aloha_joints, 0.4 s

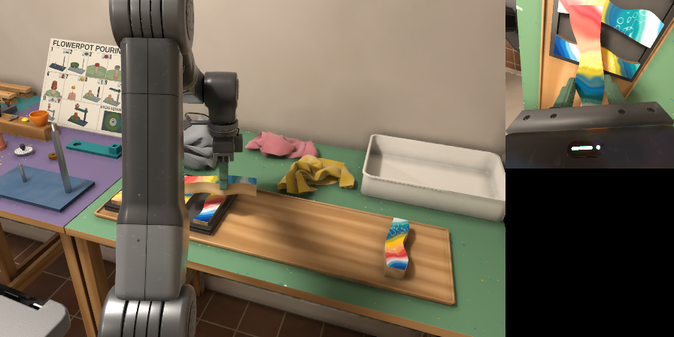R joints -21 33 84 0 67 -94, 524 109 103, -8 -4 -100, 90 43 -9, 47. Torso joints 420. Base. Camera -263 -277 655, 80 32 -51, 38 -92 2
[-0.371, 0.582, 1.472, -0.007, 1.172, -1.647, 0.43, 0.420, 0.000, 0.000, 0.000]

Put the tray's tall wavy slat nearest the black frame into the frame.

[-0.511, 0.632, 1.414, -0.052, 1.198, -2.095, 0.34, 0.420, 0.000, 0.000, 0.000]
